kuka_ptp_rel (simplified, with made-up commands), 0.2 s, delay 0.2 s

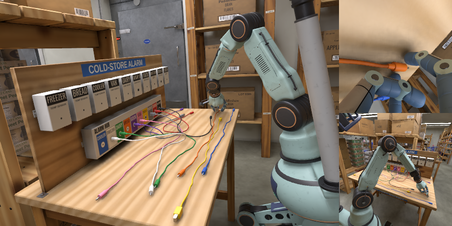R joints 40 14 115 -48 26 93, 325 -414 8, 0 -58 -81, 1 -81 58, 34, tips 0 29 103, 20 11 147, -20 11 147. Torso joints 81. Base. Camera 103 909 371, 37 -89 -26, -93 -36 -8

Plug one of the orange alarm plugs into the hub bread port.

PTP_REL {A1 0.41, A2 -2.07, A3 -1.03, A4 4.37, A5 1.96, A6 -5.21}
GRIP(33.3)
